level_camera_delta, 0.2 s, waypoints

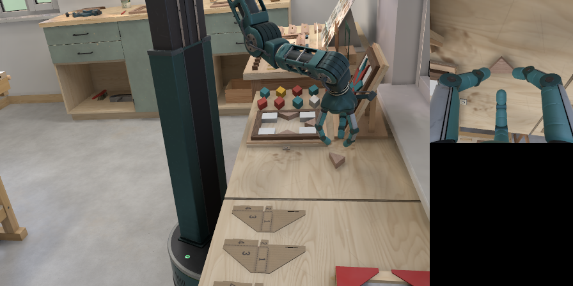R 295 556 1108, 0 100 0, -48 0 -88, 42, tips 0 -29 153, 26 15 152, -25 14 153. Base. Camera 635, -5 43 90, 99 11 0

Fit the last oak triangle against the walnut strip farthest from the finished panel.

R500520500500500500501t500500500i500500500m500500500
